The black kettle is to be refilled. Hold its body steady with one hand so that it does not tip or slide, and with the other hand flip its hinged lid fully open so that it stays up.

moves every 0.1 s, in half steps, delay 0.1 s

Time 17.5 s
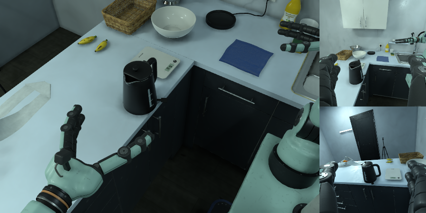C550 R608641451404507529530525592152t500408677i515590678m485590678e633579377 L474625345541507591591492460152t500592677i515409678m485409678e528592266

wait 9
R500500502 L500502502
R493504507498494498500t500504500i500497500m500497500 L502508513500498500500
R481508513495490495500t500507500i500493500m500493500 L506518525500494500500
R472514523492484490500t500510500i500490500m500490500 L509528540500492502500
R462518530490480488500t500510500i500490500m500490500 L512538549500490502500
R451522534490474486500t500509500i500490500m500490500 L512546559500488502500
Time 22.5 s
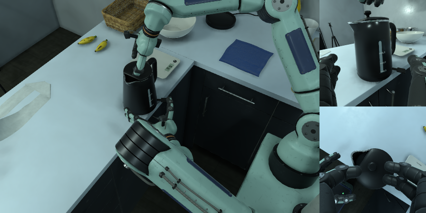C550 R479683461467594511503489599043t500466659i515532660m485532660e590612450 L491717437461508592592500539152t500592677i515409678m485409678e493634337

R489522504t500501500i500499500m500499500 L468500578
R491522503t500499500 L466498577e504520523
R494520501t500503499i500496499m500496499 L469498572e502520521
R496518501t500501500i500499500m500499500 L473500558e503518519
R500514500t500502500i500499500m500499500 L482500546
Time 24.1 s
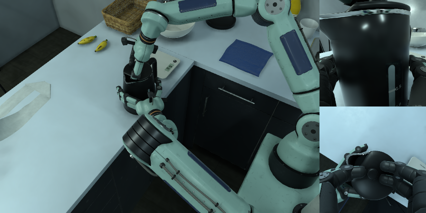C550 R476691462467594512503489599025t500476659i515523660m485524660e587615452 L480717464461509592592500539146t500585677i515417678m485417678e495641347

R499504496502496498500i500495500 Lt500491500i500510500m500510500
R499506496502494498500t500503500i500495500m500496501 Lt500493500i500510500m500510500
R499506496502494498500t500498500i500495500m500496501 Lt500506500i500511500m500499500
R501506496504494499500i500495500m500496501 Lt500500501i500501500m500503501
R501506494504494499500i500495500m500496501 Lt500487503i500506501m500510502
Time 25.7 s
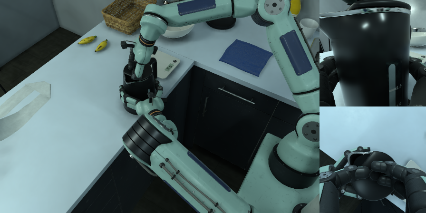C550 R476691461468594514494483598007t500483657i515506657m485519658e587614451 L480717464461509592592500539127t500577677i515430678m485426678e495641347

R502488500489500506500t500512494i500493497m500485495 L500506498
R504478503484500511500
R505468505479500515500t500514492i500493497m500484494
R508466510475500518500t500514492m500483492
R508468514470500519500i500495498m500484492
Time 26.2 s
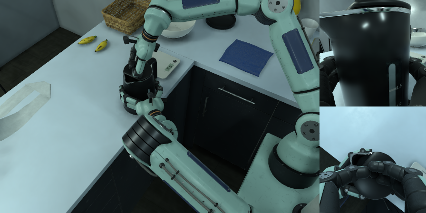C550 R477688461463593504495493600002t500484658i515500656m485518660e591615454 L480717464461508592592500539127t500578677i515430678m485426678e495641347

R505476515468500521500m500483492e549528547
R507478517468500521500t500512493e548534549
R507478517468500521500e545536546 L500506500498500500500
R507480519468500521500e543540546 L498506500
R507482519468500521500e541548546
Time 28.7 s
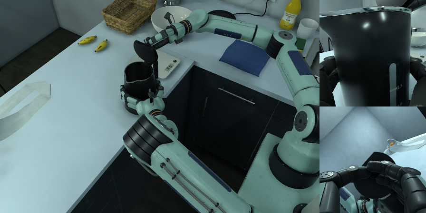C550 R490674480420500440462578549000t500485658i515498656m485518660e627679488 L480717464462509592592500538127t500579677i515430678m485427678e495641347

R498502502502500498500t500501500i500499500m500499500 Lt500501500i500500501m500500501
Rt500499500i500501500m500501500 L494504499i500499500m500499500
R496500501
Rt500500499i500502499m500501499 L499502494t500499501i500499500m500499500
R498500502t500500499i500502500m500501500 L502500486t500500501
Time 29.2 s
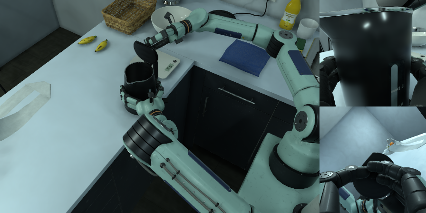C550 R490673481420501440463578550003t500483659i515498656m485519661e627678488 L480718464462509592592500538132t500582676i515429678m485425678e495640347

R503502505t500496499i500506501m500505500 L509500471t500503500i500495500m500495500
R506500509t500492501i500514503m500508500 L516498458t500505500i500489500m500492500
R513500519t500489499i500521503m500510499 L524498443t500505501i500487500m500490500e492486474
R524496527t500489499m500511499 L530498432t500504501m500490500
R538492537t500490501i500518502m500511503 L532498424t500502501i500491500m500493500
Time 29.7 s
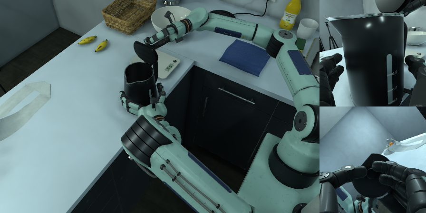C550 R491674483420501440463578550021t500475659i515511658m485526660e627678488 L483717455462509592592500539147t500587676i515418678m485417678e494637343

R549486545t500494500i500515501m500508504e522494502 L534492425t500504500m500496500
R556484550t500498500i500511501m500504502e526496501 L531490430i500497500
R554482550m500500498 L527488440
R547484543m500498497 L520488453
R537486533m500498498 L514486466
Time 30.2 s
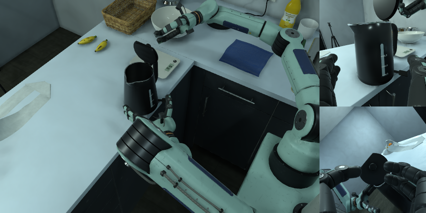C550 R503670495420501440463578550045t500466658i515532660m485536662e633676488 L491716436462510592592500539152t500592677i515410678m485409678e493631337

R527490521m500498499 L507492481
R516494513
R507498507m500498500
Rm500499500
hold
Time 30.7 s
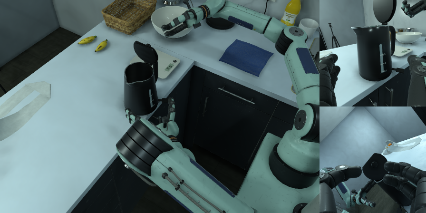C550 R510668500420501440463578550044t500466659i515532660m485533660e636674488 L493714431462509592592500539152t500592677i515410678m485409678e494629335

L500500500
hold
hold
hold
hold
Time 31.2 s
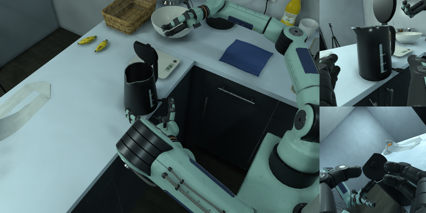C550 R510668500420501440463578550044t500466659i515532660m485533660e636674488 L493714431462509592592500539152t500592677i515410678m485409678e494629335

hold
hold
hold
hold
hold
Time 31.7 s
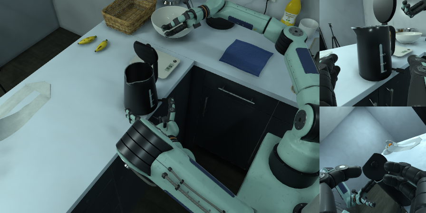C550 R510668500420501440463578550044t500466659i515532660m485533660e636674488 L493714431462509592592500539152t500592677i515410678m485409678e494629335

done
